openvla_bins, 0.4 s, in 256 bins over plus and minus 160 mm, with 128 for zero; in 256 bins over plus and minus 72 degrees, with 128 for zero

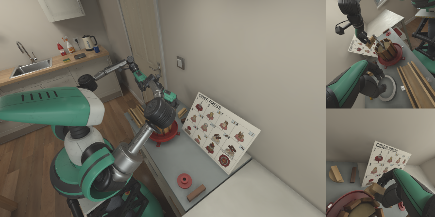R 55 -13 945, 12 77 63, 97 4 -22, 18, tips 15 30 124, 24 63 125, 7 63 125, -10 42 56, -22 42 51. L -162 -147 1127, 11 76 64, -66 -43 62, 17, tips 15 -31 124, 23 -63 125, 6 -63 125, -10 -40 66, -21 -39 59. Base. Camera 831, -11 -76 -64

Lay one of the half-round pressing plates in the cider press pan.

93 111 145 123 88 95 10 128 128 128 128 128 128 128 128 128 128 128 128 128 128 128 128 128 128 128 128 128 44 128 128 128 128 128 128 128 128 128 128 128 128 128 128 128 128 128 128
